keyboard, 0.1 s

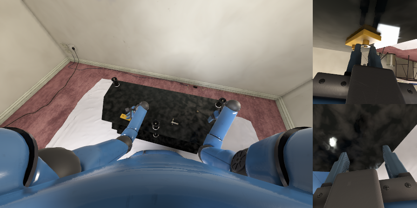R 450 755 313, 0 100 0, 100 0 1, 72. L -251 840 383, -70 71 -7, 10 0 -100, 18. Base. Head 0 58. Camera 1318, 0 85 52, 100 0 0

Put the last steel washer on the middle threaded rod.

L> r8 x6
